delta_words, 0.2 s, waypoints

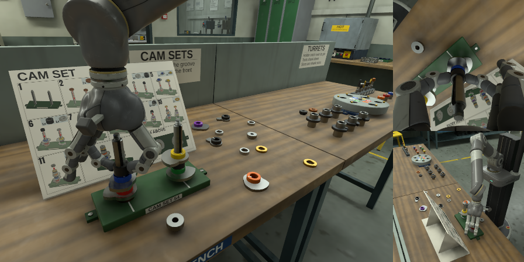R -150 269 375, -2 100 0, -99 -2 13, 26, tips 0 -27 157, 30 95 177, 0 22 160, -30 107 171. Camera 362, 1 43 90, 100 -3 0

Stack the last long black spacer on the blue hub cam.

R down 1 cw 1 close 14t500505499i500500500m500491496r500500500
